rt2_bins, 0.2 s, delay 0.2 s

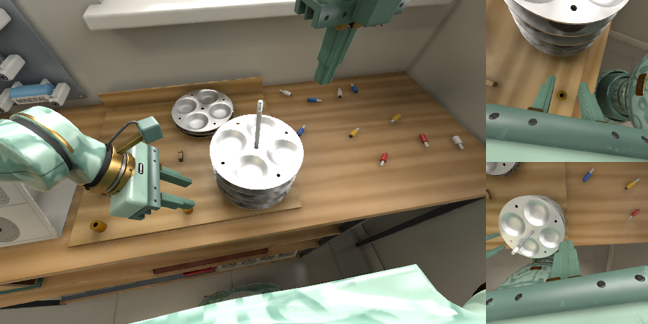R 417 -170 273, 0 0 -100, 18 -98 0, 0. L 353 70 92, 4 -56 -83, -100 -9 2, 37. Base. Camera 179 -12 439, 54 -9 -84, -17 -99 0

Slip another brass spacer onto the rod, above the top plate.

0 128 128 128 128 128 128 255 129 130 124 125 127 124 176 128 128 128
